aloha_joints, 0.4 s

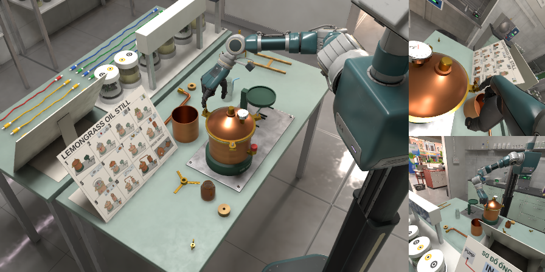R joints -44 52 41 96 92 -59 -53, 318 -509 224, 0 0 -100, 91 42 0, 47, tips 15 7 124, 13 94 124, 6 44 74, -10 40 66, -21 39 60. Torso joints 895. Base. Camera 575 615 1250, -13 -67 -73, -98 20 -1
[-0.770, 0.912, 0.721, 1.673, 1.599, -1.024, -0.926, 0.49, 0.015, 0.007, 0.124, 0.013, 0.094, 0.124, 0.006, 0.044, 0.074, -0.010, 0.040, 0.066, -0.021, 0.039, 0.060, 0.895, 0.000, 0.000, 0.000]

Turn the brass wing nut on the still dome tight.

[-0.812, 0.874, 0.733, 1.763, 1.551, -1.011, -0.863, 0.43, 0.015, 0.007, 0.124, 0.015, 0.082, 0.125, 0.006, 0.043, 0.074, -0.010, 0.040, 0.066, -0.021, 0.039, 0.060, 0.895, 0.000, 0.000, -0.001]
